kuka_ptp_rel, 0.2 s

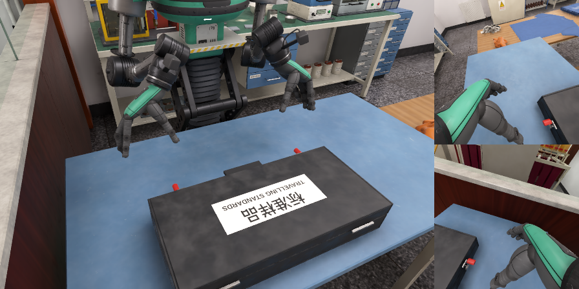R joints 3 16 -9 124 -21 -111 105, 420 -306 147, 40 5 -91, -10 -99 -10, 96, tips 15 -12 123, 21 106 124, 4 107 125, -12 107 121, -28 103 103. L joints 6 -7 -28 117 -42 -115 111, 413 119 148, 41 -15 -90, 8 -98 20, 96, tips 15 12 123, 21 -102 125, 4 -107 125, -12 -106 122, -28 -101 104. Torso joints 341. Base. Camera 953 -377 546, -72 33 -61, 41 91 1

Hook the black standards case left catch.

R: PTP_REL {A1 0.14, A2 0.16, A3 0.30, A4 0.54, A5 0.19, A6 -0.53, A7 -0.42}
L: PTP_REL {A1 -0.53, A2 -0.74, A3 0.49, A4 0.89, A5 -1.10, A6 0.07, A7 -1.32}
